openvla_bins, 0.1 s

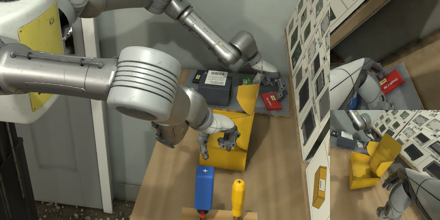R 140 108 1199, 3 80 60, 86 -32 39, 55, tips 13 16 134, 25 86 135, 6 87 135, -11 44 71. L 383 -57 1655, 0 85 52, -100 2 -4, 74, tips 11 -6 134, 26 -96 136, 7 -95 136, -11 -43 71. Base. Camera 880, -1 -85 -53

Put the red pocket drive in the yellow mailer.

128 128 128 128 128 128 134 128 128 128 128 128 128 128 128 128 128 128 128 132 133 130 128 128 128 181 128 128 128 128 128 128 128 128 128 128 128 128 128 128 128
